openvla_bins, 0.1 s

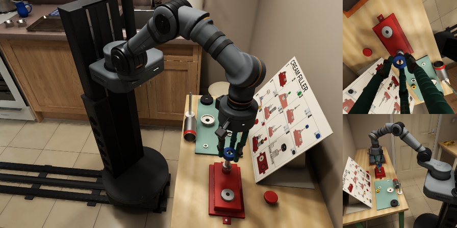R 184 121 793, 3 75 66, -100 8 -5, 39. Base. Camera 1615, -2 -75 -66

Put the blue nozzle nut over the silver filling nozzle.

128 135 134 128 128 128 69 128 128 128
